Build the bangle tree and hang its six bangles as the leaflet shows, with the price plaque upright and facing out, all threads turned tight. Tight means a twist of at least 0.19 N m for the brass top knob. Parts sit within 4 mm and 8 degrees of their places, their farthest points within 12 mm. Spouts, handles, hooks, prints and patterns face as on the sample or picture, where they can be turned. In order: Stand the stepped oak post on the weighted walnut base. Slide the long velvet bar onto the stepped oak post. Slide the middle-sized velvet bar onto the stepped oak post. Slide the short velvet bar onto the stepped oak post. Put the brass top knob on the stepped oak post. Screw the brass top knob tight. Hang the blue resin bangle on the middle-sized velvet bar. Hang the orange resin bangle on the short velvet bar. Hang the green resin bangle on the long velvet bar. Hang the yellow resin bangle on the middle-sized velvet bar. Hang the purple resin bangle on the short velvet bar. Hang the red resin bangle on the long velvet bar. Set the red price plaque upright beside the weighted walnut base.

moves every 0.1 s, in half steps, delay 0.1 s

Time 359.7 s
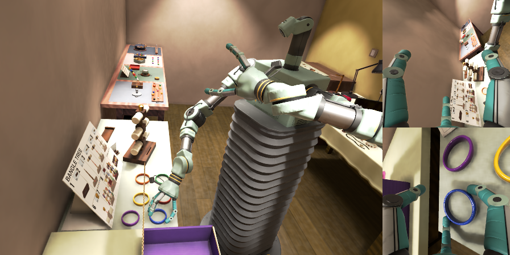C529 R486713432460567437536574557088t500447647i545526647m456526647e521644533 L534554435453507588582540541142t500582647i571459647m429459647e631559373

Rt500507499i491496499m509495499
Rt500511499i487493499m513493499
hold
Rt500510499i483493498m517493498
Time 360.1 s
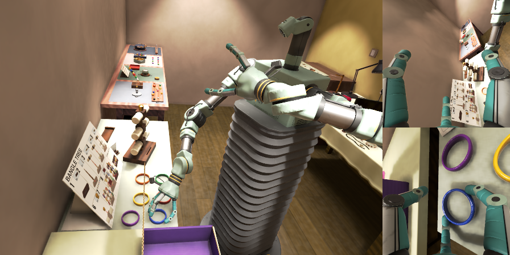C529 R486714433460567437536574557079t500455646i544522647m457522646e521644532 L534554435453507588582540541142t500582647i571459647m429459647e631559373

Rt500497501i497502500m502503500
Ri496503500m502504500
Rt500493501
Ri495503500m504503500
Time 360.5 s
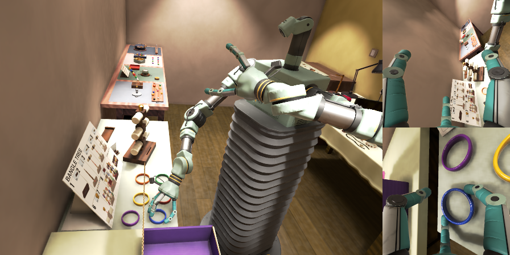C529 R486714433460567437536574557081t500454647i544523647m456524647e521644532 L534554435453507588582540541142t500582647i571459647m429459647e631559373

Ri495502500m505502500
R502494502i494501499m506501500
R502478502m507501500
R502462504i493500499m507500500
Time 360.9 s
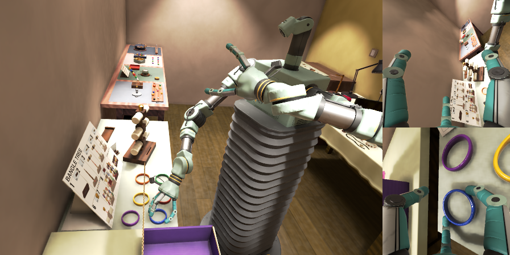C529 R486713432460567437536574557083t500453647i544526647m456526647e521644533 L534554435453507588582540541142t500582647i571459647m429459647e631559373

R502446506500510494500i493499500m508499500
R506442512500522486500i492498500
R514442524500538478500m509497499
R520448540500550472500i491497499
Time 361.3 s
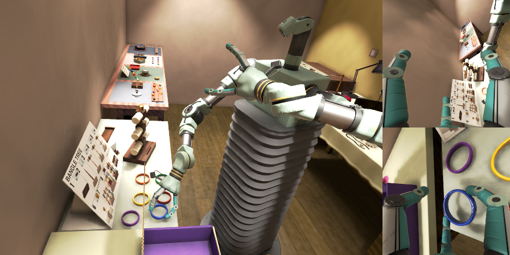C529 R487704434458570442547571552083t500453647i544526647m456526647e518642536 L534554435453507588582540541142t500582647i571459647m429459647e631559373

R523458556500558470500m509497499e520528520
R525464566500560470500i490497499m510497499
R525470576498562470500i490497499
R525472582498562472500i489497499m511497499
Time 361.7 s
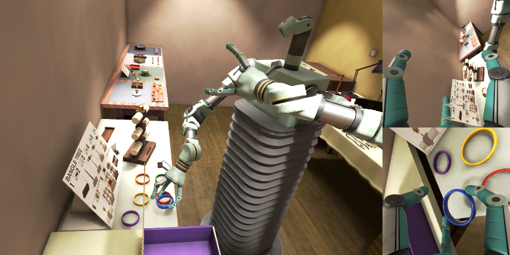C529 R490698443454577455571562534082t500453647i544525646m456525647e521646539 L534554435453507588582540541142t500582647i571459647m429459647e631559373

R523476588496564474500
R523480594496564476500i488497499
R521482600494564476500m512497499
R521484606492564478500i487497499
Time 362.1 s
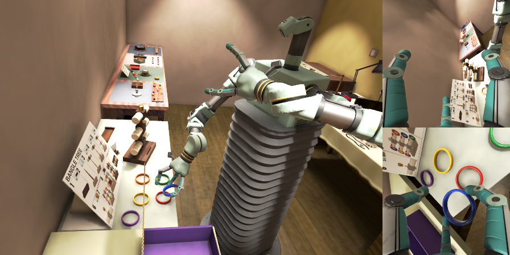C529 R494695458453583471587550502082t500453647i543524646m456524647e526652545 L534554435453507588582540541142t500582647i571459647m429459647e631559373

R519484612490566480500m513497499
R517486618490566482500i487497499
R513486624488566484500i487497499m514497499
R509488632486566486500i486497499m514497498
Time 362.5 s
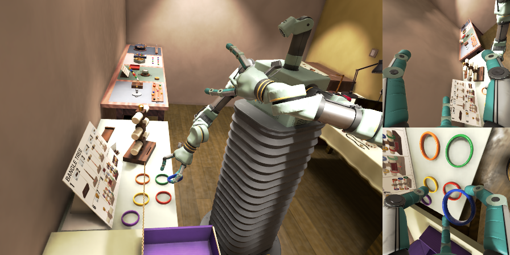C529 R497692478455588483586538466081t500453647i543524646m457524647e534659553 L534554435453507588582540541142t500582647i571459647m429459647e631559373

R503488640484566488500
R499488646482564488500i485498499m515497498e561526575
R495488650480562490500
R489488654478560494500i484498498
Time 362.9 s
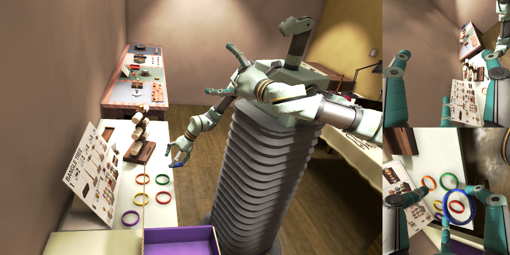C529 R498690501457590491569526432081t500453647i544524647m457524646e544664565 L534554435453507588582540541142t500582647i571459647m429459647e631559373

R483488656476556496500m515497498
R477488656472552498500i483497498m516497498
R471488656468546498500
R463488654466542500500e543450642
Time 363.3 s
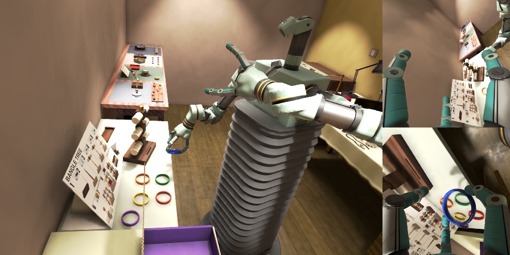C529 R495689528457590492543512410081t500453647i543524647m457523646e553664585 L534554435453507588582540541142t500582647i571459647m429459647e631559373

R457488652464536500500i482498498m517498498e551442632
R451488650462530500500e555440619
R443486647460526500500i481498498e553438602
R435484643456520500500m518498498e543444582
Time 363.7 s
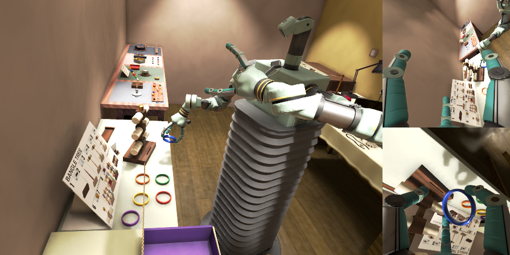C529 R487687554455588481523491403081t500453647i543524647m457524646e561654609 L534554436453507588582540541142t500582647i571459647m429459647e631559373

R425482637452516500500i481497497e525448564
R415482631450510498500i480497497e502456546
R407482619450504498500m519498498e468462528
R403482605450498496500e436468509
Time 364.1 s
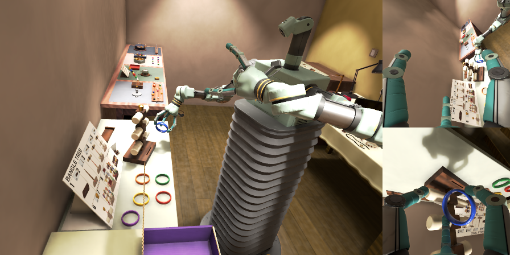C529 R472685579455579459514460409081t500453647i543524647m457524647e565643623 L534554436452507588582540541142t500582647i571459647m429459647e631559373

R403482575454494496500i480497497e412474489
R404482541462492496500i479497497m520497498
R424484505474494498500
R452488482m521497497
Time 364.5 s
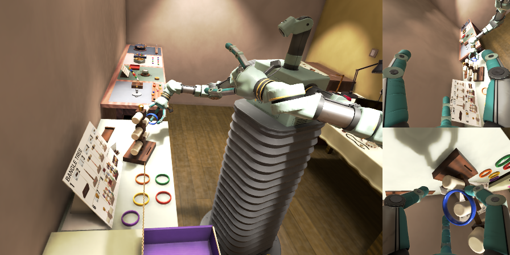C529 R457682588459569440516441421081t500453647i543524647m457524647e554640622 L534554436452507588582540541142t500582647i571459647m429459647e631559373

R480492476
R496496482i478497497
R502496492i478497496
Rm522497496
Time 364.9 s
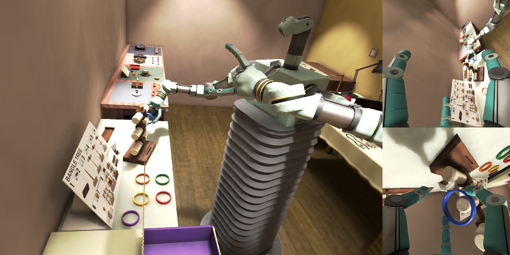C529 R452681585459567438516438423081t500453647i543524647m457524647e547639618 L534554436453507588582540541142t500582647i571459647m429459647e631559373

Ri477497496
Rm523497496
hold
Rm523497496
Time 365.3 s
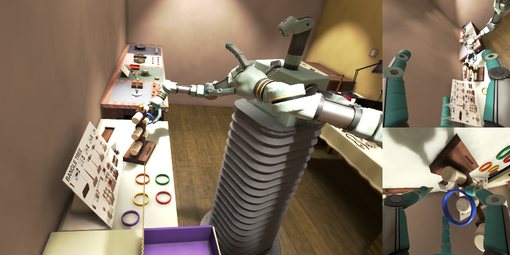C529 R452681585459567438516438423081t500453647i543524647m457524647e547639618 L534554436453507588582540541142t500582647i571459647m429459647e631559373

R504498498
Ri476497496m524497496
hold
hold
R502496486m525497495
